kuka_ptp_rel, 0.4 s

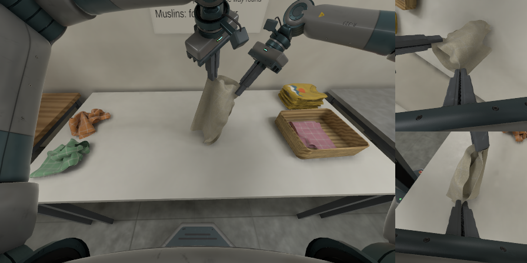R joints 111 44 -103 90 -43 77 -67, 597 -159 281, -20 54 -82, 95 32 -1, 2. L joints 114 14 -83 107 88 -90 -43, 578 -52 356, 46 -11 -88, -58 71 -40, 2. Torso joints 653. Base. Head 0 49. Camera 134 -2 575, 66 0 -75, 0 -100 0

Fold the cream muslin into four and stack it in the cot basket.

R: PTP_REL {A1 3.43, A2 -0.66, A3 -0.24, A4 1.57, A5 -1.55, A6 0.00, A7 4.97}
R: GRIP(4.5)
L: PTP_REL {A1 -0.27, A2 1.76, A3 2.29, A4 -2.90, A5 4.79, A6 -0.48, A7 0.90}
L: GRIP(0.0)
